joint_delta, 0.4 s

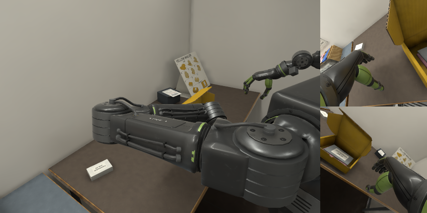R joints 51 94 -52 123 91 -39 1, 424 -326 1015, 18 10 -98, 85 48 20, 55, tips 15 12 124, 21 81 125, 3 82 126, -13 82 121, -27 84 109. L joints 86 31 -104 132 51 -107 135, 374 128 906, -1 0 -100, -82 -57 1, 91, tips 15 7 125, 21 -97 127, 4 -101 125, -13 -100 122, -27 -99 105. Torso joints 423. Base. Camera -73 454 1396, 78 -43 -46, -50 -86 -4

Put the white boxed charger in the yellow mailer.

R500500499499501500499501t500499500i500500500m500500500r500500500l500500500 L540672433482389662309499t500501500i500496498m500500500r500500500l500499499 B500500500
